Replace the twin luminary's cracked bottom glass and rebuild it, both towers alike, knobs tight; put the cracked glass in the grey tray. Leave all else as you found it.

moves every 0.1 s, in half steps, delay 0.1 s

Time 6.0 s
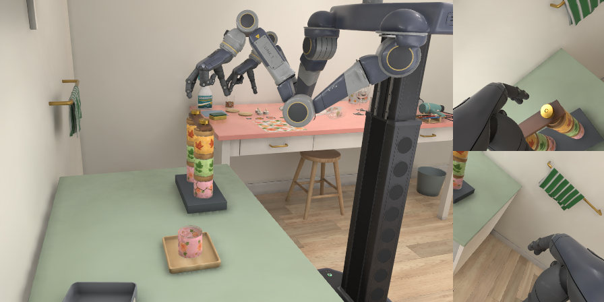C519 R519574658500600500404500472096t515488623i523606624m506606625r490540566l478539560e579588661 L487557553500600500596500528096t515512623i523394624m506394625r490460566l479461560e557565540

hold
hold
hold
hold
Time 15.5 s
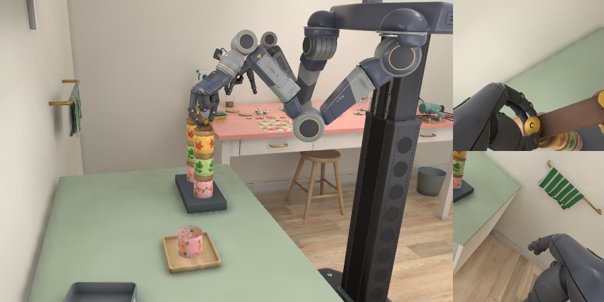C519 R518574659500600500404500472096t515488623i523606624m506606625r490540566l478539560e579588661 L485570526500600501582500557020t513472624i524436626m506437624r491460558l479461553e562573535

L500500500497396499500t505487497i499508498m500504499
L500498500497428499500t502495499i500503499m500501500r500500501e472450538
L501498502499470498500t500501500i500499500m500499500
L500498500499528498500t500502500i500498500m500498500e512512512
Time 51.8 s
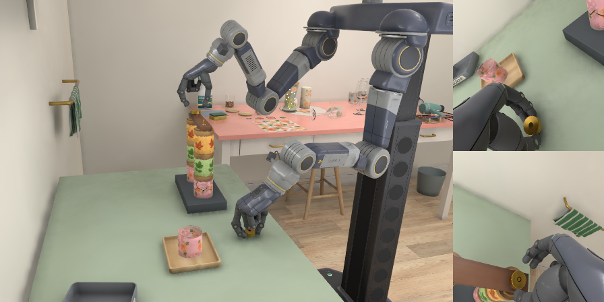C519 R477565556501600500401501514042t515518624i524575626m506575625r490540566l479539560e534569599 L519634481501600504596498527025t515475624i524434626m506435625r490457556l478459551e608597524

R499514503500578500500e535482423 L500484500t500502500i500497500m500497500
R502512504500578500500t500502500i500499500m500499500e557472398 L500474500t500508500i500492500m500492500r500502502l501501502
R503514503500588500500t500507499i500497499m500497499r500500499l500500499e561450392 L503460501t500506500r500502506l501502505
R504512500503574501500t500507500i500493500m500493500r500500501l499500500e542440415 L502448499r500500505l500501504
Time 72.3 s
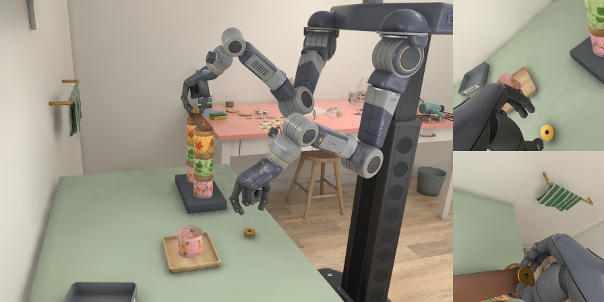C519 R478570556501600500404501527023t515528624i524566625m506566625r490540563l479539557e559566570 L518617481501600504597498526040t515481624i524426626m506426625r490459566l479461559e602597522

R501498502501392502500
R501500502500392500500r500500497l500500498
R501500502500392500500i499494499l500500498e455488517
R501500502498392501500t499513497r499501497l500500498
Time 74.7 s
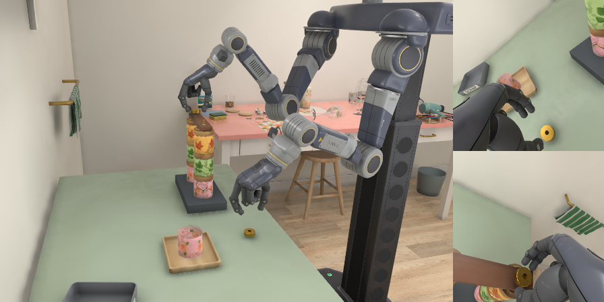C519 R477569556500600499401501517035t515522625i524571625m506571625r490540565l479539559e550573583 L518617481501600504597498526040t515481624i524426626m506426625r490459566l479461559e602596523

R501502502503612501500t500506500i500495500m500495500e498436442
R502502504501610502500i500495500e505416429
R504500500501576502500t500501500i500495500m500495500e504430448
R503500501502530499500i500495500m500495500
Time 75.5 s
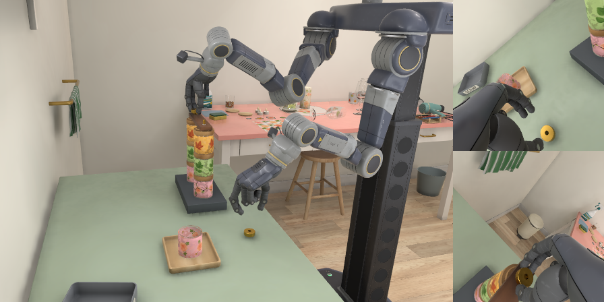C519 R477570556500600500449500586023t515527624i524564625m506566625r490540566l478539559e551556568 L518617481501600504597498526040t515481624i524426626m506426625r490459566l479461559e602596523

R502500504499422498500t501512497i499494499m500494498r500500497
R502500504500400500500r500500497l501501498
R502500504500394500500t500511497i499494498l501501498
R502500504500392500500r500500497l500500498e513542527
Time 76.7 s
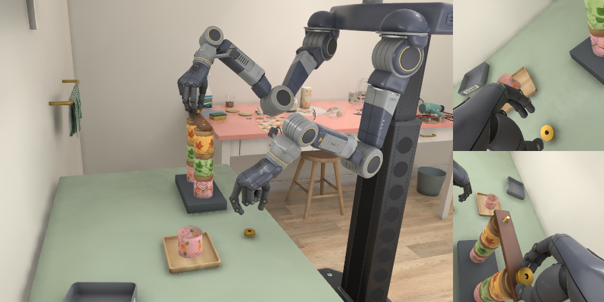C519 R478570556499600501462500407022t516528624i524564625m506565625r490542556l479541551e545567581 L518617481501600504597498526040t515481624i524426626m506426625r490459566l479461559e602597522

R499500503499434498500
R501498502499450498500
R501498502499454498500t497512497r500501500l500501500e464474524
R500498500500456500500t498509498i500497499m500497499e457484548
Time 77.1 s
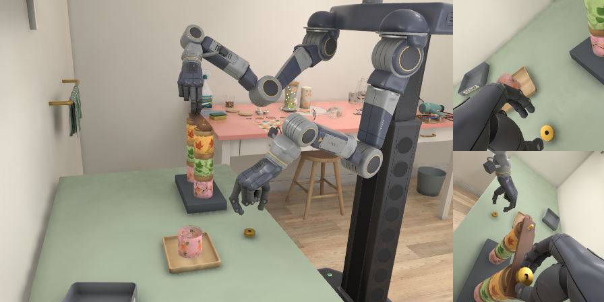C519 R478570556500600500511500401022t517528624i524564625m506565625r490542556l478541551e535560586 L518617481501600504597498526040t515481624i524426626m506426625r490459566l479461559e602597522

R501500502500468500500t499503500i500499500m500499500l500499500e464492550
R501500502499492498500t500499500i500501500m500501500r500499500l500499500
R501498502501544497500t500498500i500502500m500502500
R501496502502590499500t500497500i500503500m500503500
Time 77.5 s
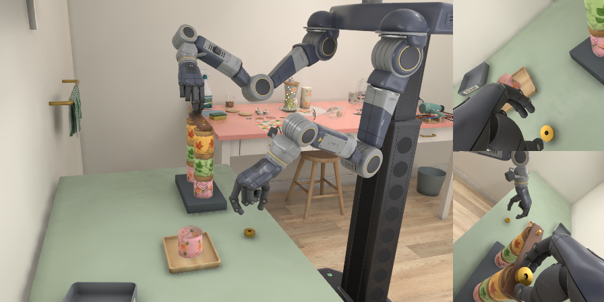C519 R477570556500600499523500403025t517526625i524565625m507566625r490542556l478541551e529558593 L518617481501600504597498526040t515481624i524426626m506426625r490459566l479461559e602596522

R503494503500606500500t500496500i500504500m500504500
R503494503500608500500
R503496501500610500500t499498500m500502500r500500503l500500502
R503498501500610500500i500501500m500501500r500499504l501499503
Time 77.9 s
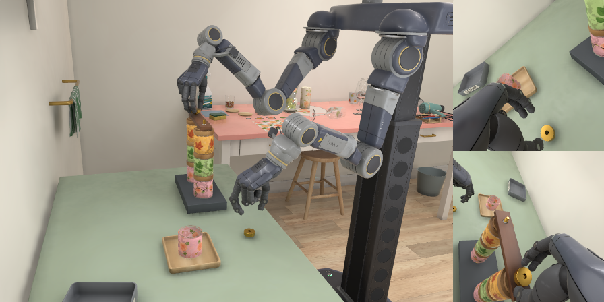C519 R477569556500600500446500416033t517522625i524570625m507570625r490541556l478541551e540570590 L518617481501600504597498526040t515481624i524426626m506426625r490459566l479461559e602597522

R503498501500610500500i500501500m500501500r500501505l501498504
R502498499500610500500t499500500r500499505l501499505
R502500499500610500500r500499505
R502500499502610499500t499507500i500495500m500495500r500499504l500500504
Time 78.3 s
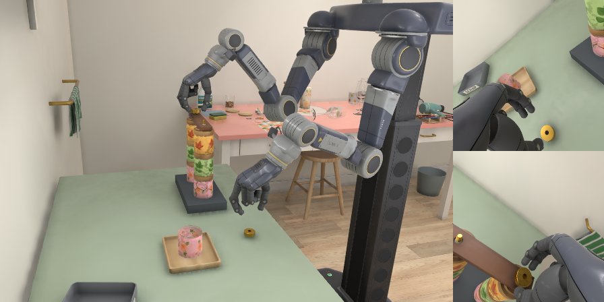C519 R477569556500600499401500484034t516522625i524571625m507571625r490541563l478539557e549574586 L518617481501600504597498526040t515481624i524426626m506426625r490459566l479461559e602596522

R501500502502610499500
R501502502502610499500t500506500i500495500m500495500
R501502502502610499500t501501499i500495500m500495500e497428441
R501502502502590499500t501505499i499499500m500499500l501500500e513420432
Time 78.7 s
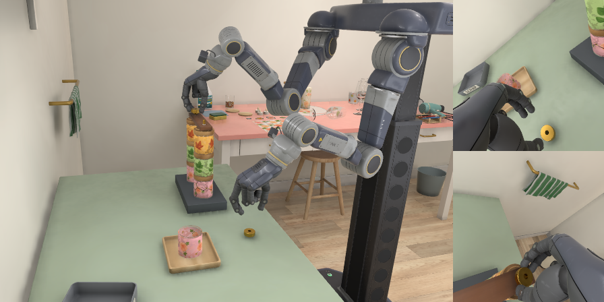C519 R477570556500600500422500562025t514526625i524565625m507566625r490540566l478539560e550567577 L518617481501600504597498526040t515481624i524426626m506426625r490459566l479461559e602596522

R504500498500508500500t501511497i499498499m500498498r500500498l501500498e542470454
R504500500500430500500t502515496i499497498m499496497r500500497e551532492
R504500505501396502500i499494498m499493497r500500497l501500497
R502498506501390502500t501511497m500493498r500500497
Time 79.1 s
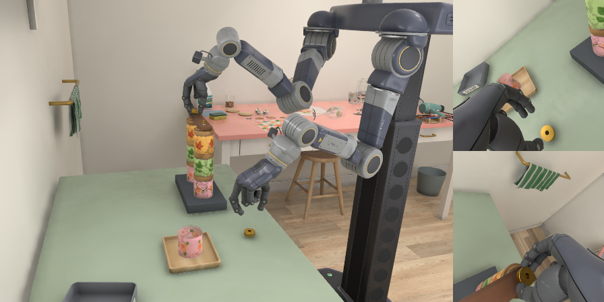C519 R478570555501600500417501555023t515529624i524566625m506567625r490540564l479539558e557561568 L518617481501600504597498526040t515481624i524426626m506426625r490459566l479461559e602596523

R500498504500392500500t499511497r500500497l501501497
R499498503500392500500r500500497
R501498502500392500500t498511497r500500497l500500498
R502498504498390501500t498512497r500501497l500500498
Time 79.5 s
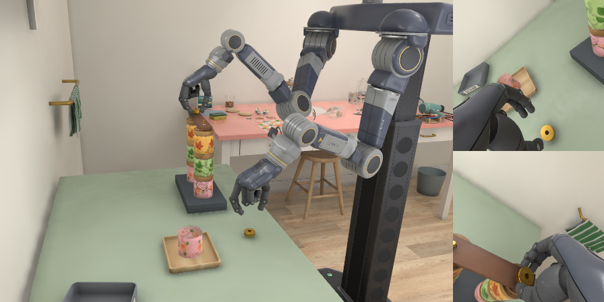C519 R478570555501600501403501477022t516528624i524565625m506566625r490540560l479540554e558570574 L518617481501600504597498526040t515481624i524426626m506426625r490459566l479461559e602597522

R500498504498390501500e449482519
R499498503498392501500
R501498502498392501500t498512497r500501498l500501498
R501498502498396501500
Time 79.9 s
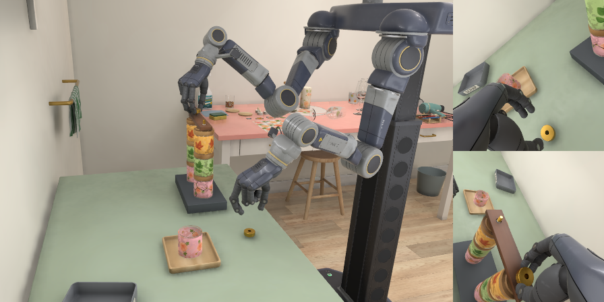C519 R478570556500600501451501413022t516528624i524565625m506565625r490541558l479540553e548567578 L518617481501600504597498526040t515481624i524426626m506426625r490459566l479461559e602596522

R499498503497414499500
R499498503499432498500t497513497m500495498r499501499l500501499
R500496500500440500500e449478545
R501498502500450500500t498507498i500497499m500497499r500501500e447490565
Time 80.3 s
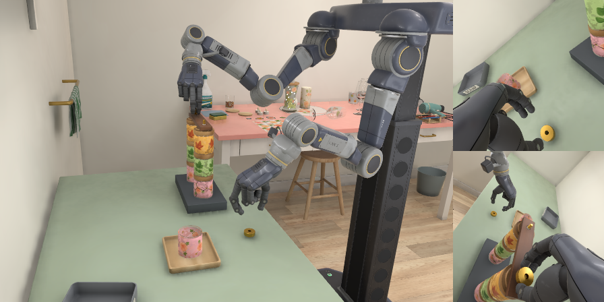C519 R478570556500600500510500400023t515527624i524565625m506565625r490542556l478541551e536559584 L518617481501600504597498526040t515481624i524426626m506426625r490459566l479461559e602596523

R500500504499466498500t500502499i500499500m500499500r501500500l500499500e462492555
R499498503499500498500t500499500i500501500m500501500
R501496502500554500500t500497500i500502500m500503500r500499500
R503496503500594500500t500497500i499503500m500504500
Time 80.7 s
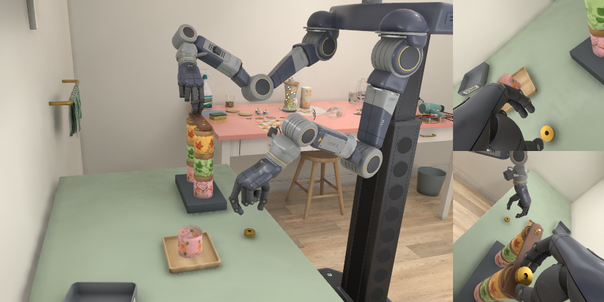C519 R477570555500600500520500402025t516526624i524567625m506566625r491542556l478541551e529558593 L518617481501600504597498526040t515481624i524426626m506426625r490459566l479461559e602596522

R505494502500608500500t500497500i500503500m500504500
R505494502500610500500i500502500
R503496501500610500500i500502500r500500503l501498502
R500498500500610500500t500499500m500501500r500499503l501499505
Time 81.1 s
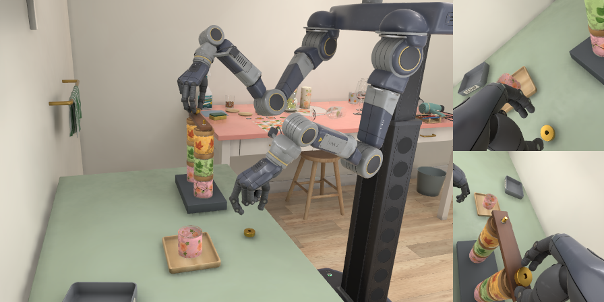C519 R477569556500600500442500418032t515523624i524569625m506570625r490541556l478540551e541571590 L518617481501600504597498526040t515481624i524426626m506426625r490459566l479461559e602597522

R500500500500610500500r500499507
R503500501500608500500l500500503
R503498501500608500500r500500503l500500503
R502498499502610499500r500500502l500500503
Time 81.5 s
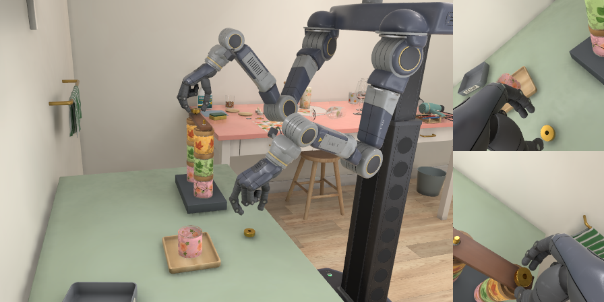C519 R477569556500600499401500487034t515523624i524571625m506571625r491540563l479539556e549574585 L518617481501600504597498526040t515481624i524426626m506426625r490459566l479461559e602597522

R502502499502610499500r500500502
R503504501502610499500t500505500i500496500m500496500r499500503l500500502
R501502502502612499500e499422435
R502500504503594501500t500505500i500496500m500496500r500500501e508418436
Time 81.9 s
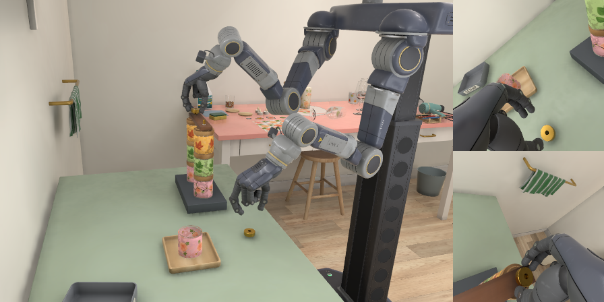C519 R477570556500600500425500566030t515524624i524569625m506569625r490540566l478539559e550566577 L518617481501600504597498526040t515481624i524426626m506426625r490459566l479461559e602597522

R504500500503548501500t501500500i500495500m500496500
Rm500496500
Rt500502500i499500500m500499500
Rt500508498i499499499m500499499r500500499l501500499
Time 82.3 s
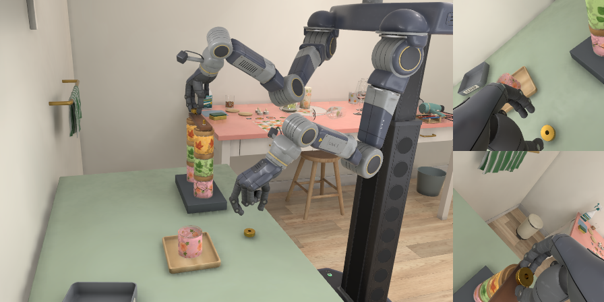C519 R477570556500600501449499586025t515525625i524564625m506565625r490540566l478539559e551556568 L518617481501600504597498526040t515481624i524426626m506426625r490459566l479461559e602596523

R503498501t501511498i499498499m500498499r500500497l501500497
R503498501500498500500i500497499
R501498502498464501500i500496499m500497499r500500497l501500497e526520495
R501500502498422501500t500509498i500495499m500495498r500500497
